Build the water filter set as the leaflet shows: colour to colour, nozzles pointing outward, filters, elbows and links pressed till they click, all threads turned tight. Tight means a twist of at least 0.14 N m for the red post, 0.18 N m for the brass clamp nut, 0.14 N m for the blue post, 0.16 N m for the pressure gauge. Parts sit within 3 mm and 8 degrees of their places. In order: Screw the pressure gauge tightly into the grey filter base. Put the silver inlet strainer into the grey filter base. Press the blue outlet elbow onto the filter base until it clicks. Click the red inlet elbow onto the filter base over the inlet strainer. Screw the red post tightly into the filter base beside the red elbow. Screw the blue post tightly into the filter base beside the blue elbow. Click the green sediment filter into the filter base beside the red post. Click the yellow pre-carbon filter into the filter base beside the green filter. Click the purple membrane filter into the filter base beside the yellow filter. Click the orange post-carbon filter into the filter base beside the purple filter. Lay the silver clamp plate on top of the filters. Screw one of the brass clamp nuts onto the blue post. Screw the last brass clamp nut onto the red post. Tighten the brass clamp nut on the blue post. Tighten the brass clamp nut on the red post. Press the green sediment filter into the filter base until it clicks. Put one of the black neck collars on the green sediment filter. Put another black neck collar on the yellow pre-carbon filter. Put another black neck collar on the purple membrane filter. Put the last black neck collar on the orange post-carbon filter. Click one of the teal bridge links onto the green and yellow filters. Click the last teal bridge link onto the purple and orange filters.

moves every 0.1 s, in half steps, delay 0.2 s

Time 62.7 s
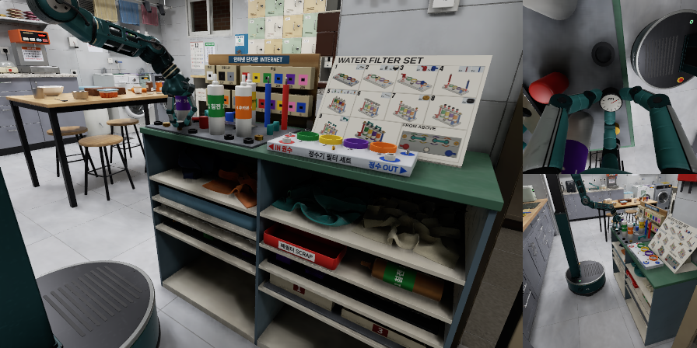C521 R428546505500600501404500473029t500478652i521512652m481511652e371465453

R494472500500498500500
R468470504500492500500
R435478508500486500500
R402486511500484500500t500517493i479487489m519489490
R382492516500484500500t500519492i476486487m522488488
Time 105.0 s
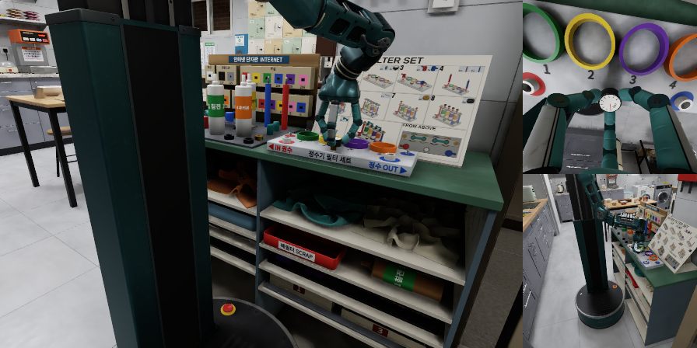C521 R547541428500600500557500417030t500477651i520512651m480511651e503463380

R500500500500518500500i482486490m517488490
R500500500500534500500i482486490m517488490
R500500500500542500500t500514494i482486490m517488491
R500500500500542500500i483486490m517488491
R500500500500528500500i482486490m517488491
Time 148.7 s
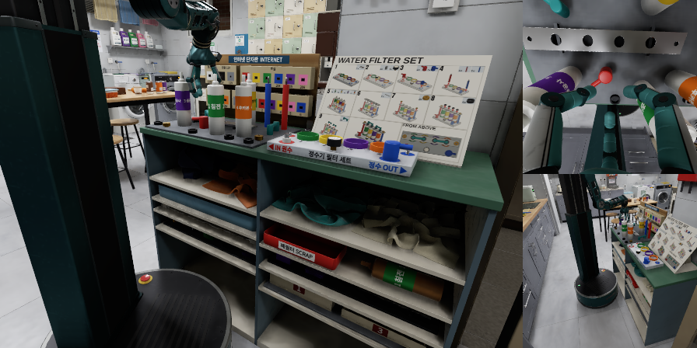C521 R448524513500600499548500412048t500468653i528516653m472516652e440463434

R499518503
hold
hold
hold
hold
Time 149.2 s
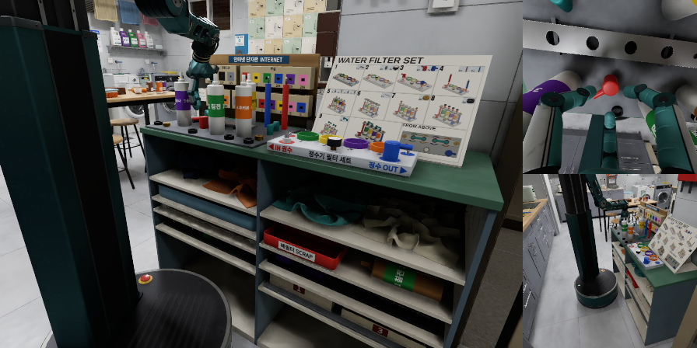C521 R447532516500600500554500416048t500468653i528516653m472516652e441462438

hold
hold
R502520499501498502500
R503538501
R503546501498498501500
R501542502500498500500t500503500i497499500m502499500
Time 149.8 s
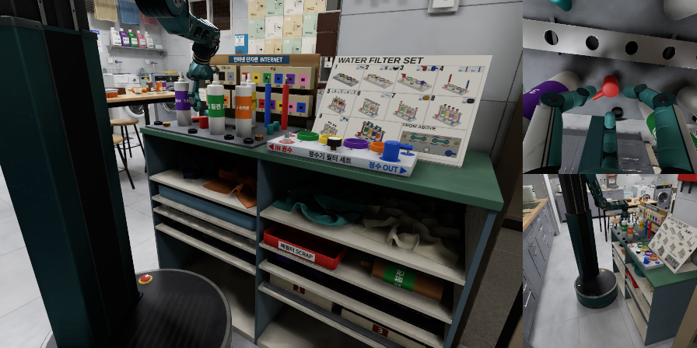C521 R447535516500600500555500416048t500468653i528516653m472516652e441462438

R500532500t500505500i496497500m504497500
R499520498t500505500
R500508500t500505500i496497500m504497500
R500502500500498500500t500505500i496497500m504497500
Rt500505500i496497500m504497500
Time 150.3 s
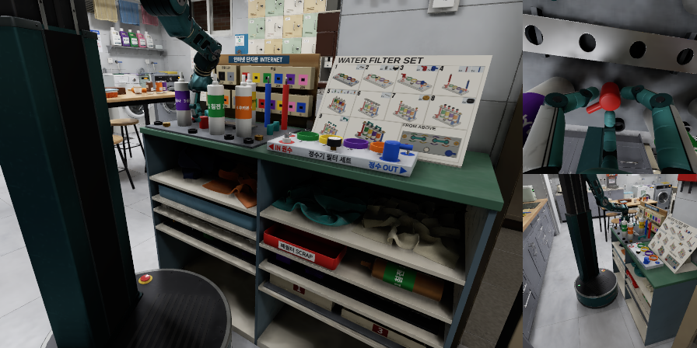C521 R447543516499600500555500417039t500473653i524514653m476514652e442461442

R500500500500500500500t500505500i495497500m504497500
Rt500501500i499500500m504497500
Rt500502499i498499499m502499499
Rt500515493i481489490m518490490
Rt500527485i467481477m531482478
R500498500
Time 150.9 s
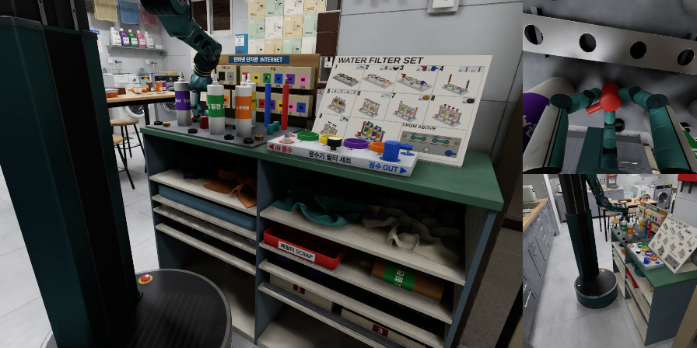C521 R447543516500600500556500417030t500477653i521512653m481511653e442460442

R500484500
R503468501500504500500i469482479
R515448501500516500500
R530434502502526499500
R561426504502526499500
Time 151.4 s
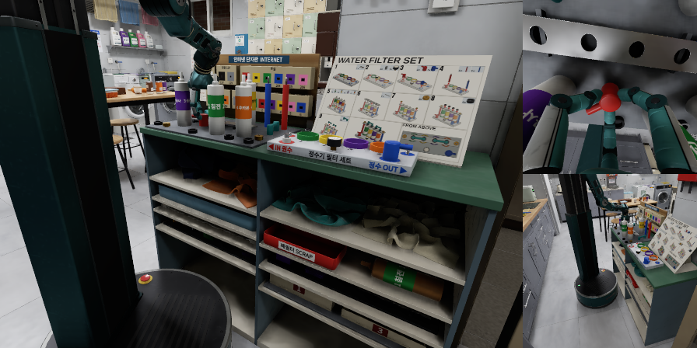C521 R448540516500600500555500417026t500479652i519511652m482510652e442461441

R589426505500518500500t500528484i466480474m533481475
R608430504500510500500t500531481i463478470m536479471
R613436500t500534478i460477465m539477466
R616440491t500532480i462478468m537479469
R615448478497502499500t500526485i468481476m531482477
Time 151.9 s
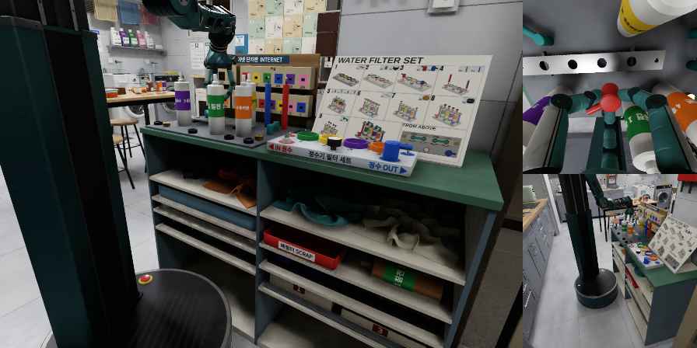C521 R465522517500600501539501408025t500479652i519511652m482510651e446461439

R612460456497508499500t500524487i470482479m529483480
R607474437499514498500
R593492416500522500500t500525487
R580508404500526500500
R566522392499528498500t500526485i468481477m531482477
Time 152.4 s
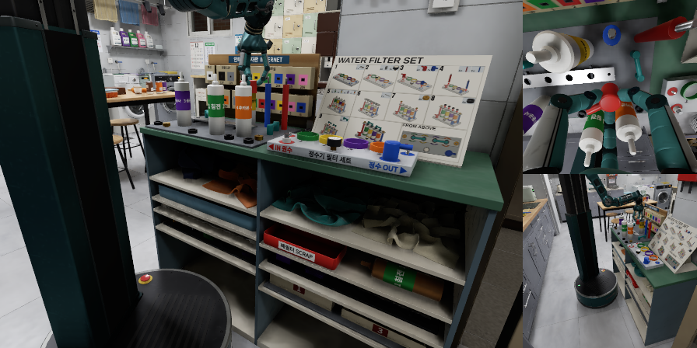C521 R495510509500600501534501406026t500479652i519511652m482510652e459458441

R555528387499528498500t500525487i470482479m529483480
R543534383497526499500t500526485i468481477m531482477
R537536383497522499500t500526486i469481478m531482478
R530542381497518499500t500528484i466480475m533481475
R524542383498516501500t500531481i463478470m536479471
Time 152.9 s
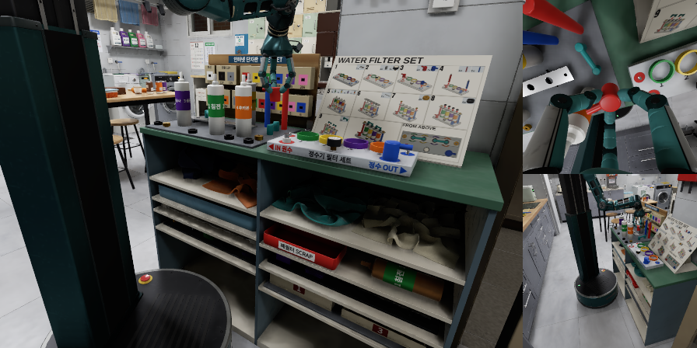C521 R512515481500600501510501401026t500479652i519511652m482510651e458462427

R519542393498512501500t500526485i468481477m531482477
R515536410498510501500t500528484i466480475m533481475
R510532437t500531481i463478470m536479471
R506526462498504501500t500526486i468481477m531482478
R502516482t500525487i470482479m529483480
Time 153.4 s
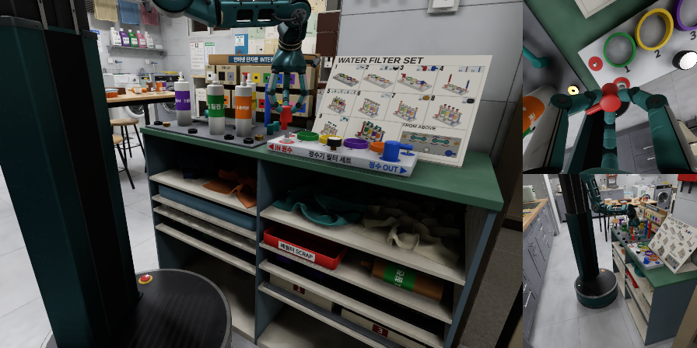C521 R518526452500600501497501400025t500479652i519511652m482510651e454464417

Ri470482479
Ri470482479
hold
hold
hold
hold
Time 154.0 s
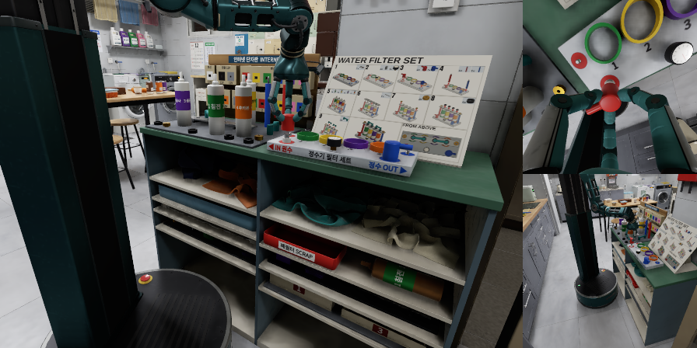C521 R519529447499600500495500400026t500479652i519511652m482510652e454464416

R498506501499502498500
R496512499
R496516499
R498514501
R500516500
R502520499
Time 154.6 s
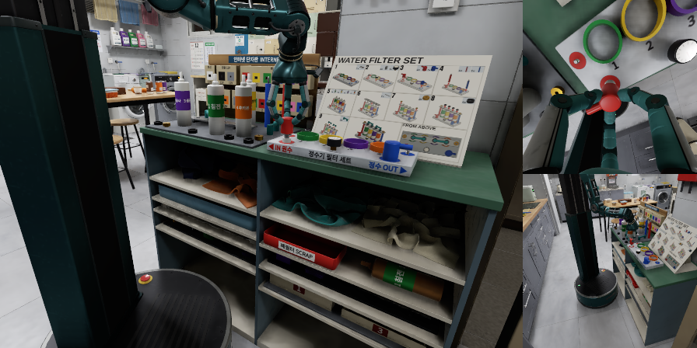C521 R518532447500600500494500400026t500479652i519511652m482510652e453464416

R500524500
R500524500
R497522499
R497520499501500502500
R495518498t500526485i468480477m531482477
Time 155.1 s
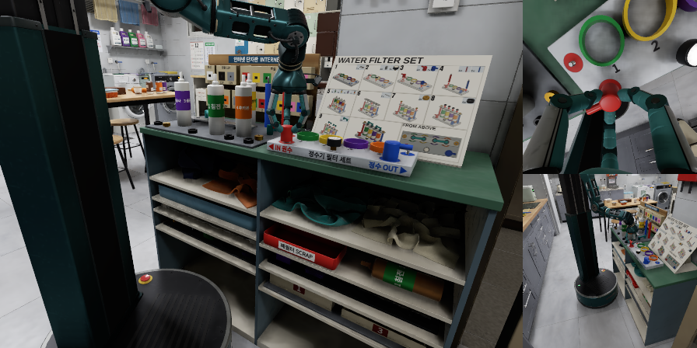C521 R518538447500600500494500400026t500479652i519511652m482510652e454464416

R493524498499500503500t500530483i465478473m535480473
R493528498t500533480i462477468m537478469
R490530497498500505500t500534478i460477466m539478467
R490532497
R490534497
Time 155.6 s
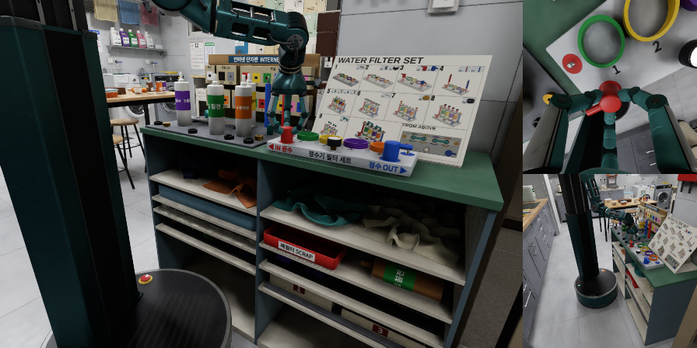C521 R518538447501600500494500400025t500479651i519511651m482510651e455464416

hold
hold
R493520498
R496510499499500503500t500526486i468481478m531482478
R497502499500500500500t500510496i488493494m512493494
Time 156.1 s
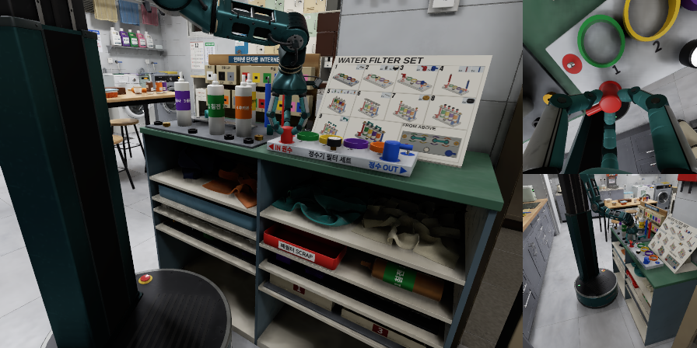C521 R518539447500600500494500400025t500480651i519511651m482510651e456464416

R498498501t500499500i500500501m501500500
R498496501t500499500i501500500m499500500
R500494500t500499500i501500500m499500500
R500480500500496500500t500499499i501500499m499501499
R501466502499492498500t500495499i503502499m496503499
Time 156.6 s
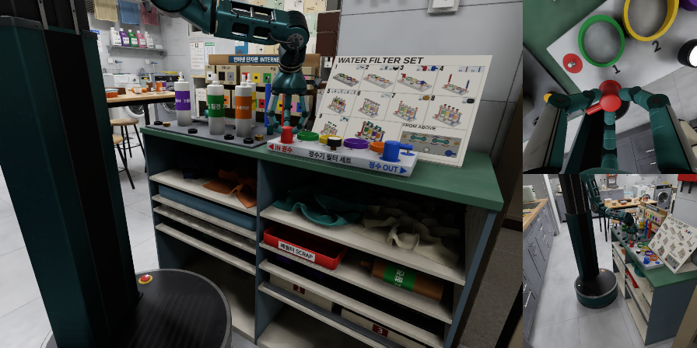C521 R518538447500600500494500400030t500477652i521512652m480511652e454464416

R501468504502476495500t500494500i504503500m495503500
R500480506503458490500t500498501i502501500m498501501
R504488511501444491500i500500501m499500502
R509494518499436492500t500501501m500500501
R511496524499434492500
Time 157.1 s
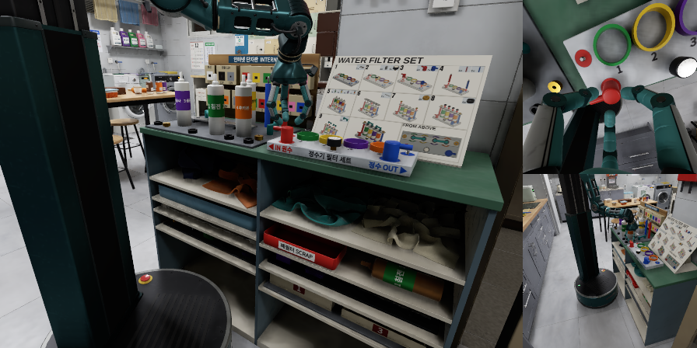C521 R518532448505600502516501401039t500472652i524514652m476514652e454464416

R509496526497434492500
R510494528496434495500
R513494529496434495500
R514494533496434495500
R515494535496436495500
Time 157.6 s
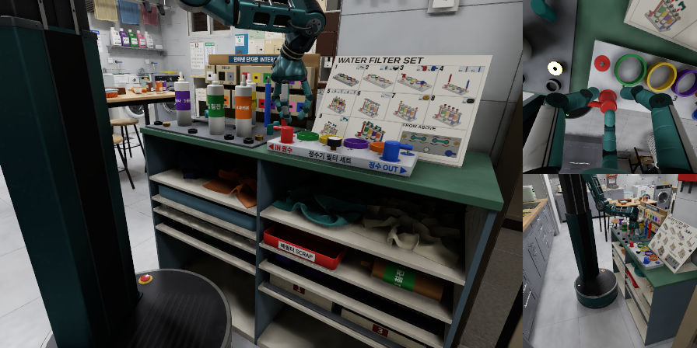C521 R521530454510599504569496428038t500473652i523514652m477514652e464461420

R513490536494436496500
R513488538494434496500
R514486540494434494500
R514484540494434494500
R512480540494434494500
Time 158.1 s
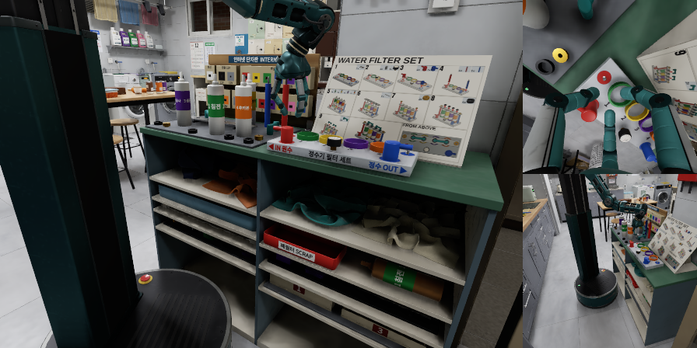C521 R525528464511599506597490480038t500473652i523514652m477514652e476454429

R513476542495434493500
R513474542494436494500
R514472544494436494500
R512468545494434494500
R510468545494434494500
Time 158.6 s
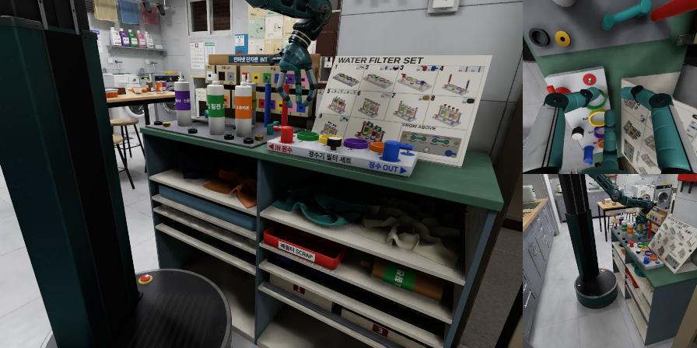C521 R528522474513599508591485538038t500473652i523514652m477514652e483445441

R507468544494434494500
R505466545493434492500
R505468543493436492500
R503468544493436492500
R500470542494434494500
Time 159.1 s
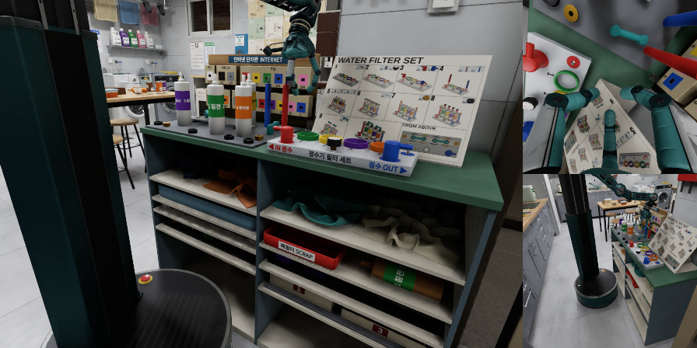C521 R531513486514599510552484584038t500473652i523514652m477514652e484438453

R498470541494434494500
R497472539493434492500
R494476536491436493500
R489478536491436493500
R489478536492434494500
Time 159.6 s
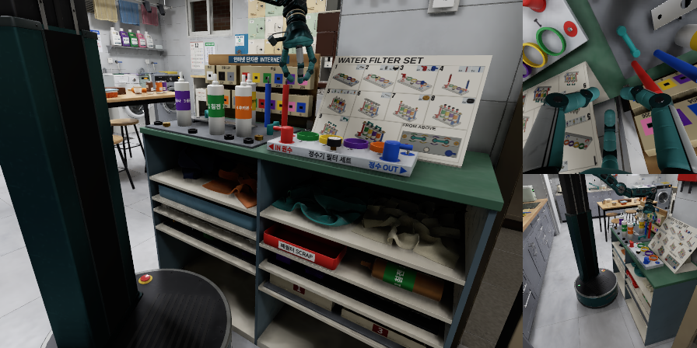C521 R530506497513598512495489599038t500473652i523514652m477514652e479437459

R489482536492434494500
R487482534492434494500
R484484533492434496500
R485486531492436496500
R485488531490436497500
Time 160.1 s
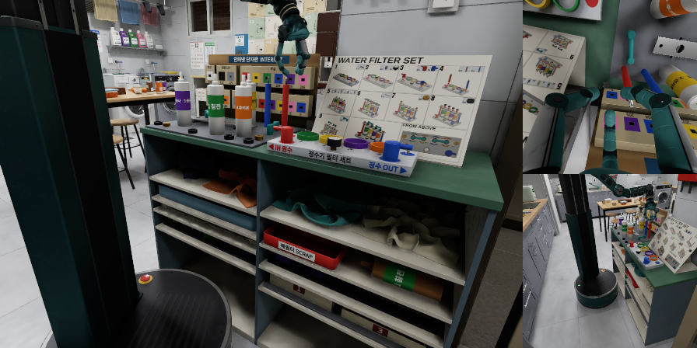C521 R527500507511599511439498579038t500473652i523514652m477514652e472440461

R485488531490434497500
R485492529489434500500
R483496525488436502500
R488500521489444506500
R491506518489452506500
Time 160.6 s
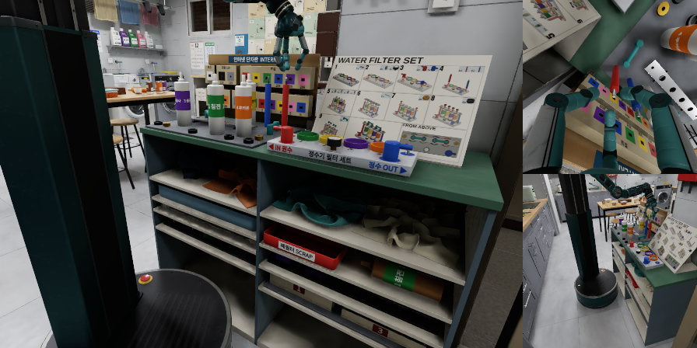C521 R523498514507600507405504532038t500473652i523514652m477514652e467443461

R495514510491466505500
R498520505494480506500
R500516500497492503500
R500506500
R500500500500500500500
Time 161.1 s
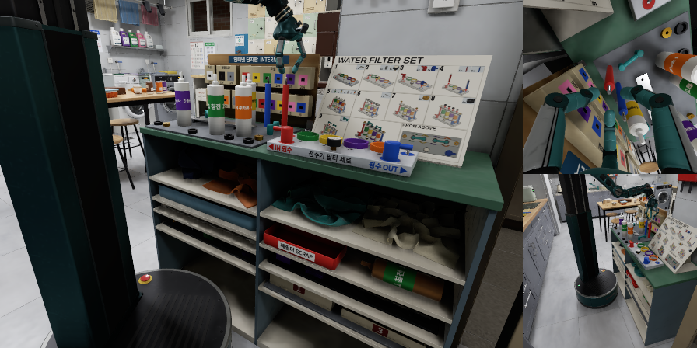C521 R522501517500600500400500499038t500473652i523514652m477514652e467442462

hold
hold
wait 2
R500514500
R502528499
R502538499
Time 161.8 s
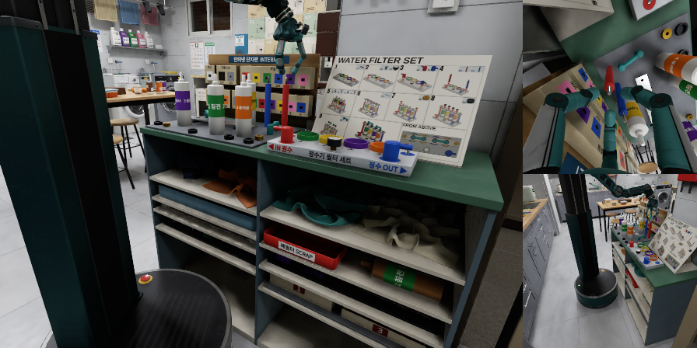C521 R522501517500600500400500499038t500473652i523514652m477514652e468442462

R502540499
R500540500
R500534500502498499500t500503500i498499500m502499500
R500524500t500505500i496497500m504498500
R499516498500500500500t500505500
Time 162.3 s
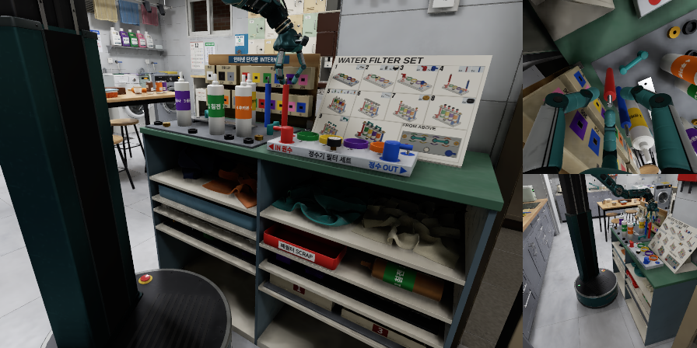C521 R522510517500600500400500499038t500473652i523514652m477514652e469440463

R500508500t500505500i496497500m504498500
Rt500505500i496497500m504498500
Rt500505500i496497500m504498500
Rt500505500i495497500m504498500
Rt500501500i498499500m504498500
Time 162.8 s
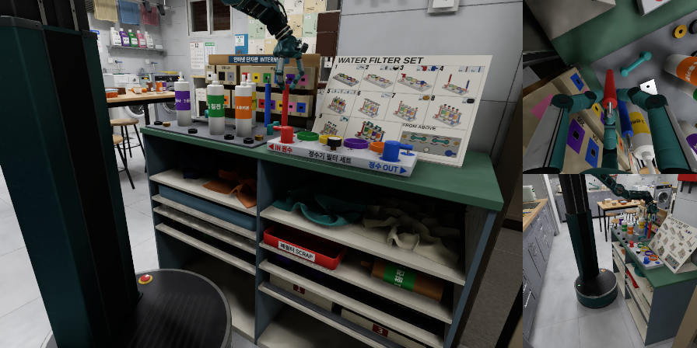C521 R522514517500600500400500498025t500480652i518511653m481511652e469440464

Rt500499500i500500499m504498500
Rt500505498i494496497m504497498
Rt500514494i483490491m514492492
Rt500519490i477486486m519489487
Rt500517491i478487487
R500496500
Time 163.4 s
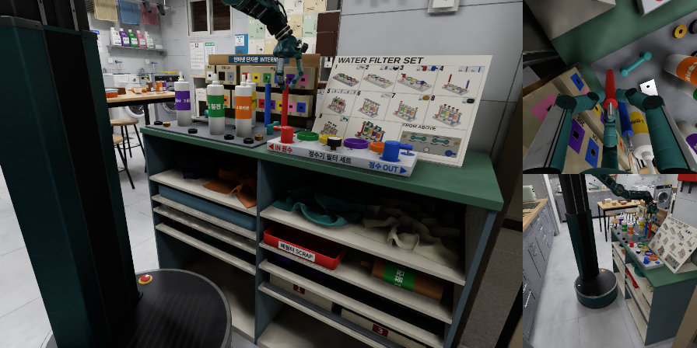C521 R522514517500600500400500498017t500484652i515509652m486508652e469440464

R500482500
R501468497
R502452487500504500500
R504446469500510500500t500517491i477486486m520489488
R509462431500514500500t500520489i475485483m522487485
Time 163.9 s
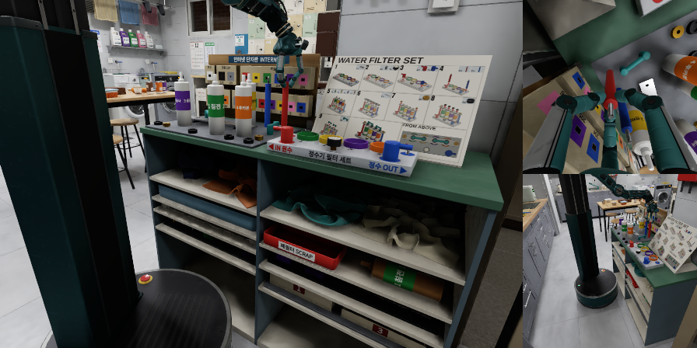C521 R522511517500600500400500498016t500485652i515509652m486508652e468441463

R516482395500516500500t500522488i472483481m525486483
R517492375498518501500t500523487i471483479m526485481
R519486374500520500500i471483479
R516476378500520500500
R514470383498518501500
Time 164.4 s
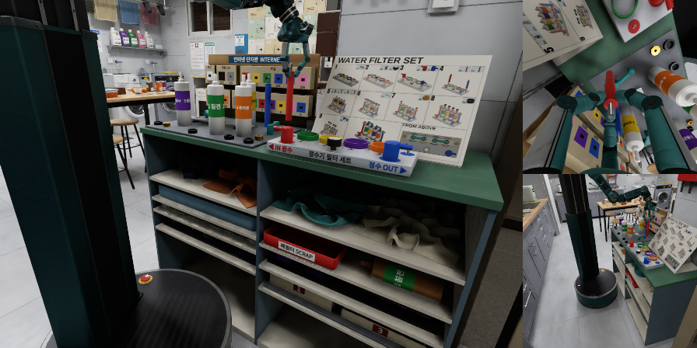C521 R525503498500600500401500511015t500485652i515509652m486508651e465452449

R511480399498518501500
R509498418498518501500
R505518454498512501500
R503528484498506501500
R499522498
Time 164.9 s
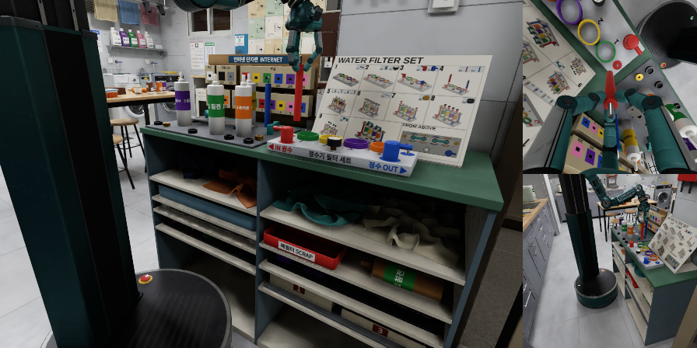C521 R528498469500600501404500527015t500485652i515508652m486508651e462459434

hold
R501500502
hold
hold
Ri472482479
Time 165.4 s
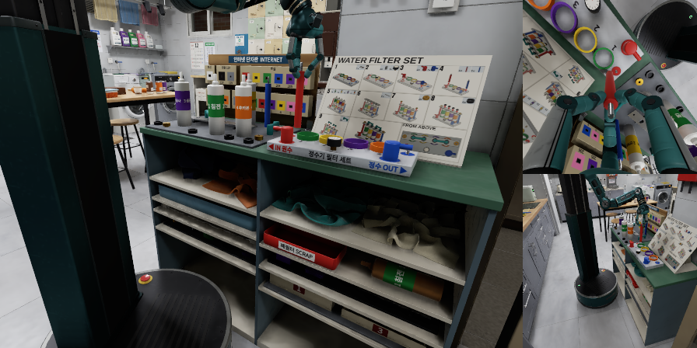C521 R528502467500600500405500530015t500485652i515509652m486508651e461459433

Ri472482479
Ri472482479
Ri472482479
Ri472482479m526486482
R497500499i472482479
R486502496i472482479
R473506495498502501500i472482479
R473510495i472482479
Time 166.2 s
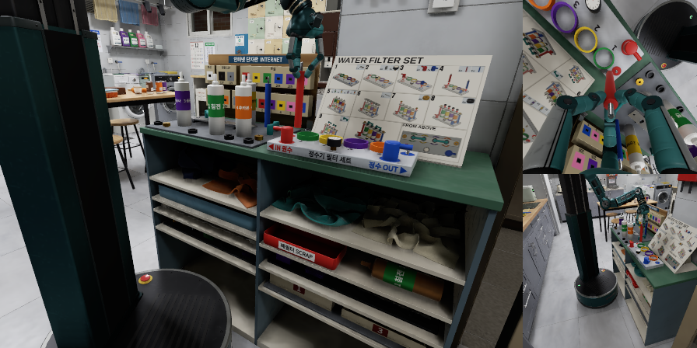C521 R528502467500600500405500530015t500485652i515509652m486508651e461459433

R480514497i472482479
R490514497i472482479
R497514499i472482479
R502514499i472482479
R502516499i472482479
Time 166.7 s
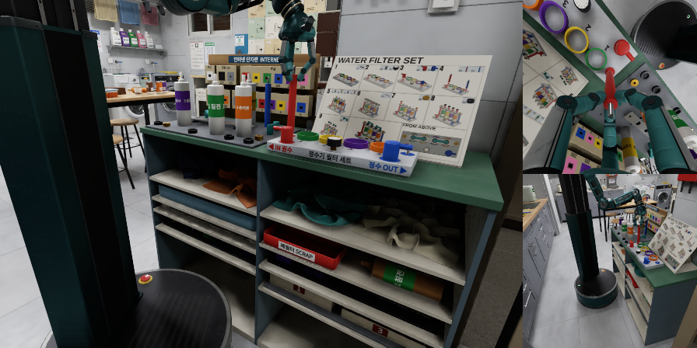C521 R523505466499600499405500531015t500485652i515509652m486508651e457461431

Ri472482479
Ri472482480
Ri472482479
Rt501522487i472482479m526486482
Rt501522487i472482480m526486482
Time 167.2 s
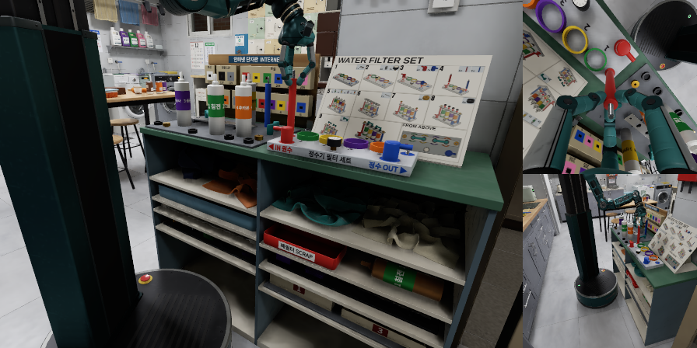C521 R523508466500600499405500531015t500485652i515508652m486508651e457461431

Rt501522487i472482480m526486482
Rt501522487i472481480m526486482
Rt501522487i472481479m526486482
R500504500500506500500t501522487i472481480m526486482
R502504499500536500500t501522487i472481480m526486482
R501504497501568502500t501522487i472481480m526486482
R501504497501586502500t501522487i472481480m526486482
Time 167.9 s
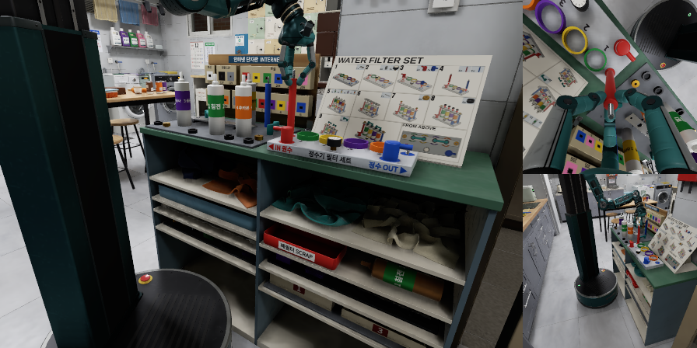C521 R523508466500600499406500535015t500485652i515508652m486508651e457461431

R502504499498590501500t501522487i472481480m526486482
R499504498498592501500t501522487i472481480m526486482
R499504498500586500500t501517491i478485486m520489487
R501504497501556502500t500506497i492495496m507496496
Rt500499500i501500500m499500500
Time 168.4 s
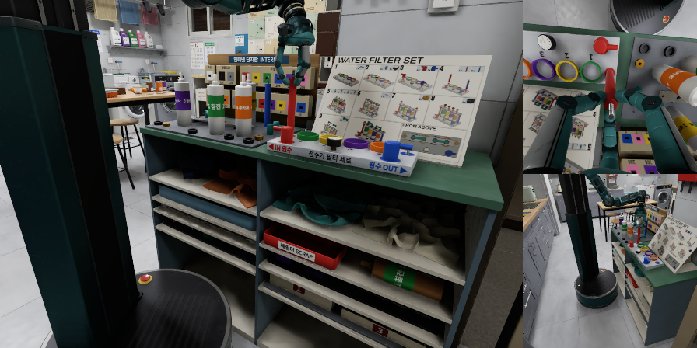C521 R523508466499600500456499590015t500485652i515509652m486508651e465456438

R500504500t500499500
R500504500500494500500t500498500i501501500m499501500
R498502501499452498500t500498500i501501500m498501500
R498498501501406496500t500495500i503502500m496502500
R498496501501380496500m496502500
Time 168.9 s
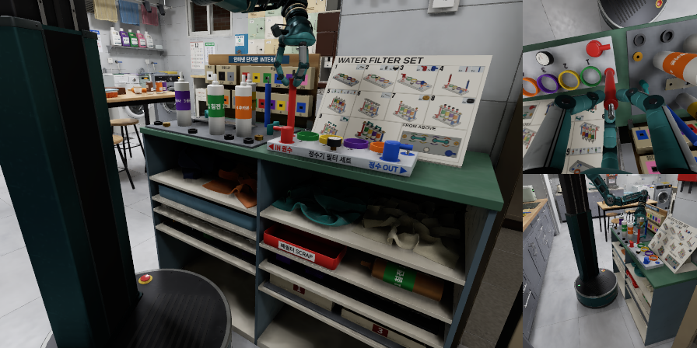C521 R523508466498600501467499594021t500482652i517510653m484509652e468454440

R497498499501376497500t500503501i497498500m501499501
R497500499500376500500t500504501i495497500
R499500498499386498500t500505500
R502498499501426497500t500503499i497498499m502499499
R503500501501480497500t500509496i491495495m509495495
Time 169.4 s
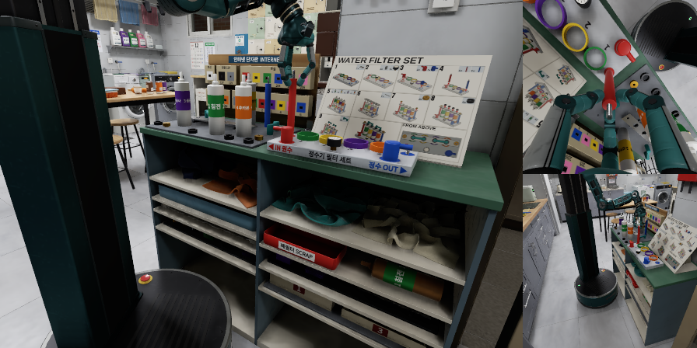C521 R523508466499600500401499516021t500481653i516509653m483510653e456462430

R500500500500544500500t500513493i484491490m516491490
R498500501501594502500t500514493i483490490m517490490
R501500502501620502500t500516491i480489487m520488487
R501498502500626500500t500514493i483490490m517490490
R501498502500626500500t500504498i494497497m506497497
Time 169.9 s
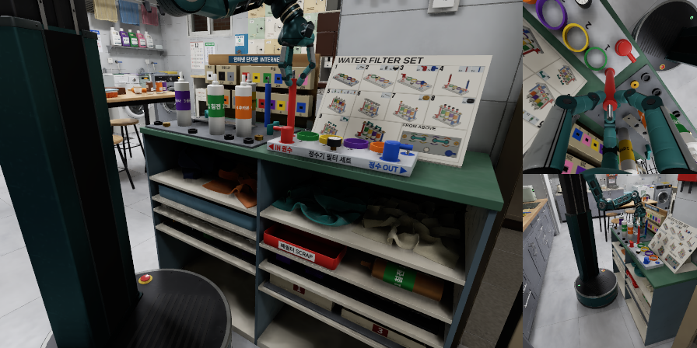C521 R523508466500600501407499537016t500484652i514508652m485509651e456462429

R501498502498610501500t500499500i501500500m499500500
R501498502498526501500t500498500i501501500m498501500
R501498502498436501500t500498500i501501500m498501500
R500500500500386500500t500498500i501501500m497501500
R499500498500378500500t500500501m501500501
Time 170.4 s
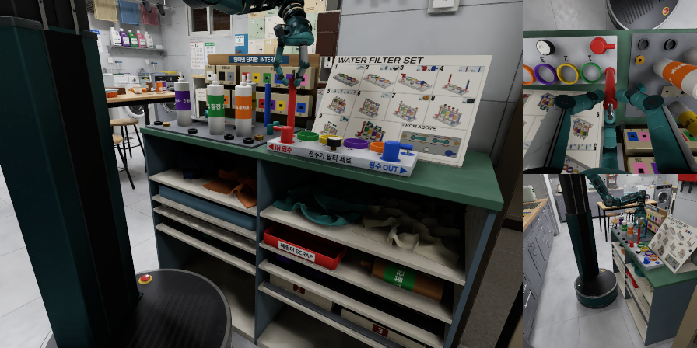C521 R523508466500600501450500586021t500482652i516509652m484509651e465456439

R499500496499376498500m502499501
R499500498499384498500
R502500499501426497500t500505498i495497498m504498498
R502500499501480497500t500515493i484491492m515491492
R499500498500546500500t500521488i475486484m524486484
